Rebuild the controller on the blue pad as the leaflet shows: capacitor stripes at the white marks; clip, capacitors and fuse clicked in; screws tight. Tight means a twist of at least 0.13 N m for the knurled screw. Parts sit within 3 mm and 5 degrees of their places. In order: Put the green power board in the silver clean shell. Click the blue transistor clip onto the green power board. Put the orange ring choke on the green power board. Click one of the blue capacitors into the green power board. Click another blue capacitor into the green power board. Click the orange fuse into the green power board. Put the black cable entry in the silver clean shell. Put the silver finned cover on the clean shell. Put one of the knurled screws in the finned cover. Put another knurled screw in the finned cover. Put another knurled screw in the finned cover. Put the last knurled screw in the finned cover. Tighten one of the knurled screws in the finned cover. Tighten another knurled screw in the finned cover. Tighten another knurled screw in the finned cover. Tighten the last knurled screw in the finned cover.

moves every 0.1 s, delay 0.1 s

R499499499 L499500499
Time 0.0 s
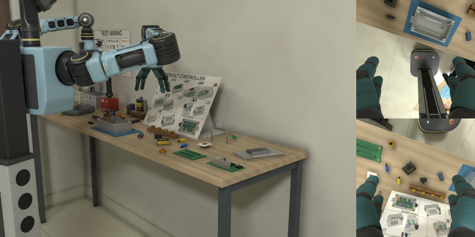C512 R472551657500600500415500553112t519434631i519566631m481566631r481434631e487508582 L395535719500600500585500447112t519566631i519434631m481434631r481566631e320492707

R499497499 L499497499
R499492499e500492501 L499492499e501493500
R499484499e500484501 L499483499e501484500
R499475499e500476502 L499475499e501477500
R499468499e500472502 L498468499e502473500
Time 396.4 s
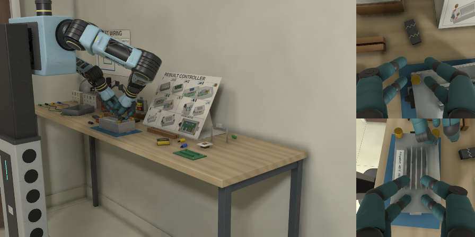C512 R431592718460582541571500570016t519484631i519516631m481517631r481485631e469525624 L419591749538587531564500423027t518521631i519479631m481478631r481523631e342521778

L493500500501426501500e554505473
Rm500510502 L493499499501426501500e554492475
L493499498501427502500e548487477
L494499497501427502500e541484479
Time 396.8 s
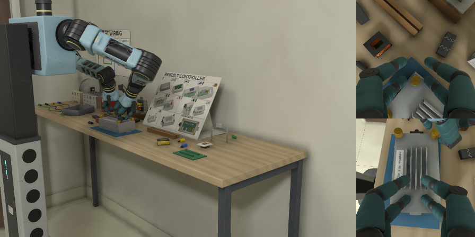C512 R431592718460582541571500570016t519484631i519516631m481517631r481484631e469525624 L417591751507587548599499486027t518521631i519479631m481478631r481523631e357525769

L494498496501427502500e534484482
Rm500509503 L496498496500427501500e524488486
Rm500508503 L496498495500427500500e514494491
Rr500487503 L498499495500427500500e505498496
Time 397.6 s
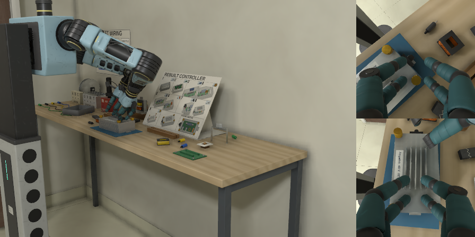C512 R431592718460582541571499570016t519484631i519516631m481517631r481483631e469525624 L414591747450587497492499600027t518521631i519479631m481478631r481523631e369521763

L501502497499442500500
L501501498499457500500
L500501499499474500500
Rr500488504
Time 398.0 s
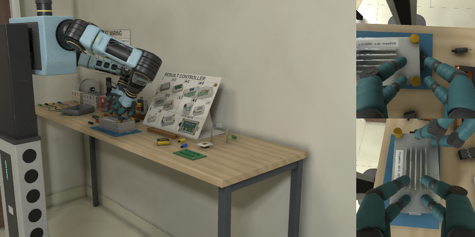C512 R431592718460582541571499570016t519484631i519516631m481517631r481484631e469525624 L414591745464587466430499571027t518521631i519479631m481478631r481523631e360524768

Rm500507503
hold
hold
Lm500509501r500491501
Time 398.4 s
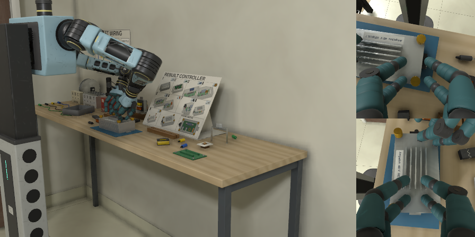C512 R431592718460582541571499570016t519484631i519516631m481517632r481484631e469525624 L415591744468587461423500563027t518521631i519479631m481478631r481523631e358524769

Rm500507502 Lm500517494r500483494
Lm500517494r500483494
Lm500517493r500483493
Rm500506502r500489503 Lm500517493r500483493
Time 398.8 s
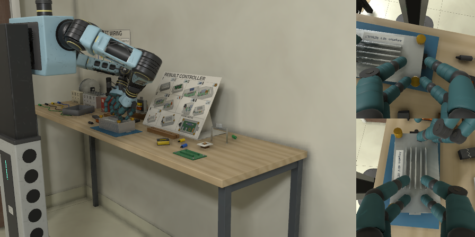C512 R431592718460582541571499570016t519484631i519516631m481517631r481484631e469525624 L414592744468587461423500564027t518521631i519479631m481485630r481514629e358524769

hold
Lr500484492
Rm500506501
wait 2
L499499501500511500500
L499500502500524500500
Rm500505502 L498500503501543500500
Rm500504502 L498500504501557500500
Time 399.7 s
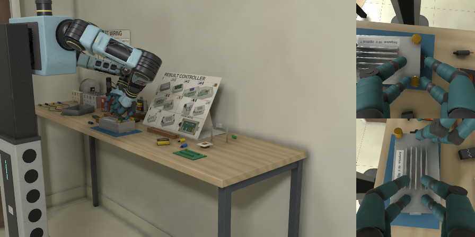C512 R431592718460582541571500570016t519484631i519516631m481517631r481484631e469525624 L414592745464586465430500571027t518521631i519479631m481485630r481514629e360524768

L499499505501567500500
L500499506500571501500
Rr500489503 L501499506500572501500
Rm500504501 L502499506500573500500
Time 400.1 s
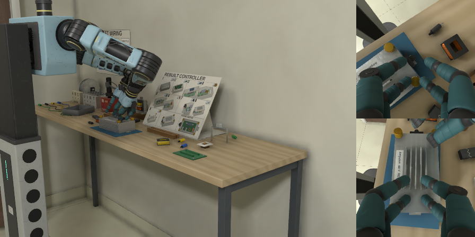C512 R431592718460582541571500570016t519484631i519516631m481517631r481484631e469525624 L413592747450587501502500600027t518521631i519479631m481486630r481514629e369521763

L503499505500573500500
L504500504500573500500
L505499503501573500500
Rm500503501 L506499502500573500500
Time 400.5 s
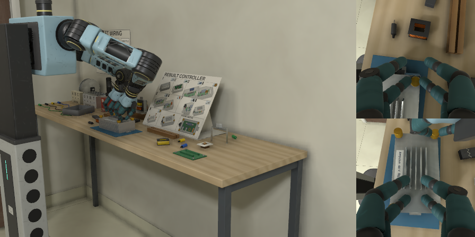C512 R431592718460582541571500570016t519484631i519516631m481517631r481484631e469525624 L414592750468587538576500565027t518521631i519479631m481486630r481514629e371516763

L506499500500573500500
L506500499500573501500
L506500498500572500500
Rm500502502 L505500497500572500500e473471522
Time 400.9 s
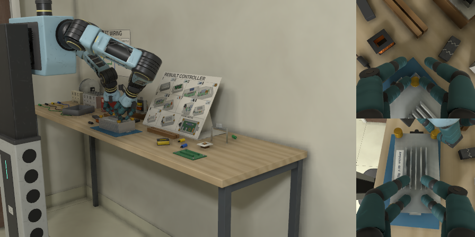C512 R431592718460582541571500570016t519484631i519516631m481517631r481484631e469525624 L418592751507586550599500486027t518521631i519479631m481485630r481513629e367508769

L504499496499572500500e468469522
L503500494499572501500e459479523
Rm500502501 L502500494499572501500e447493524
L500500493499572500500e444501521
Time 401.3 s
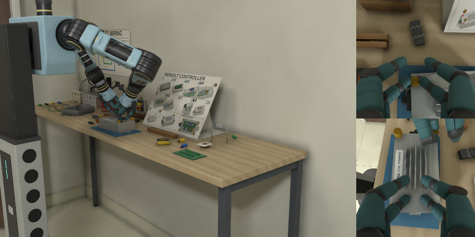C512 R431592718460582541571499570016t519484631i519516631m481516631r481483631e469525624 L420592749540587528556501417027t518521631i519479631m481485630r481513629e357499777

L498500493499573500500e453499515
Re498504501 L498500492499571499500e483480505
L498499494498558498500e510464496
Rr500491503 L498499496498543498500e525459490
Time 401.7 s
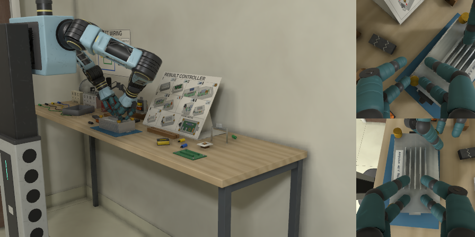C512 R431592718460582541571500570016t519484631i519516631m481516631r481483631e469525624 L420592746547588489476500403027t518521631i519478631m481483630r481512628e343497782

L500499500499531499500e522474491
L501499500500526499500
L500499499500525499500
Rr500491503e498504501 L499499498500528500500e476539509
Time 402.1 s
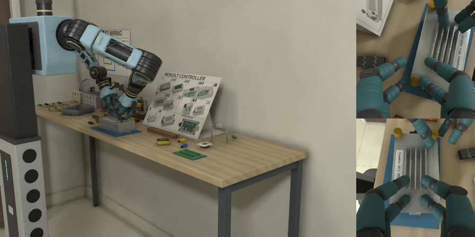C512 R431592718460582541571499570016t519484631i519516631m481517631r481483631e469525624 L420592745540587472442500419027t518521631i519478631m481485630r481513629e348488780

L498499499499531500500
L498499499499526500500
L499499499499517500500
hold
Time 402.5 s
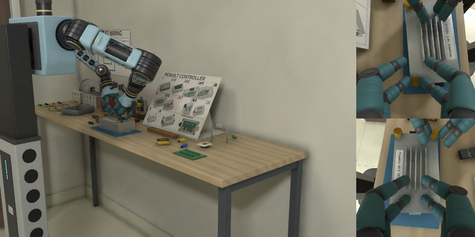C512 R431592718460582541571500570016t519484631i519516631m481517631r481484631e469526624 L419592744529587460420500441027t518521631i519478631m481485630r481513629e342500782

L500499499
Rr500491503
Rm500501501
Rr500492503 Lm500494500r500507500
Lm500490499r500508498
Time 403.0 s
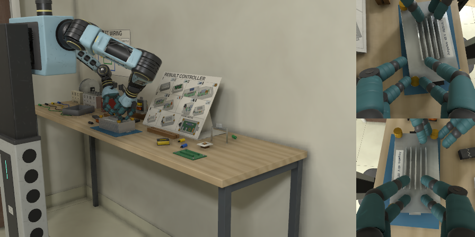C512 R431592718460582541571500570016t519484631i519516631m481517631r481483631e469526624 L419592744528587459417500444027t518521631i519478631m481485630r481513629e342501782

Lm500492499
Rm500501500 Lm500491499r500510499
Lm500498501r500505502
Lm500500502r500502503
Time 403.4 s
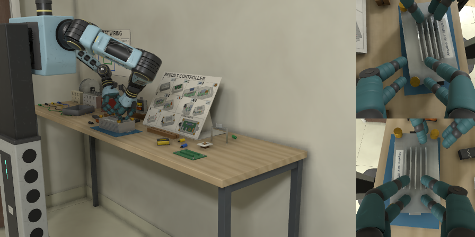C512 R431592718460582541571500570016t519484631i519516631m481517631r481484631e469526624 L419592744528587459417500444027t518521631i519478631m481477629r481521627e342501782

Lm500502502r500498503
Lm500502501r500498502
hold
Rm500500501
hold
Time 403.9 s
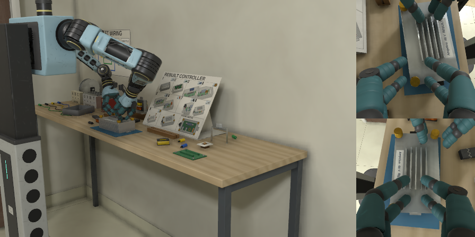C512 R431592718460582541571500570016t519484631i519516631m481517631r481484631e469526624 L419592744528587459417500444027t518521631i519478631m481477631r481523631e342501782

Rm500499501
Rr500492502
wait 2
L500497500500492500500
L501492501500481500500e494488502
Rr500494503 L501490502502468502500e497478501
L500490502503459505500e501480500
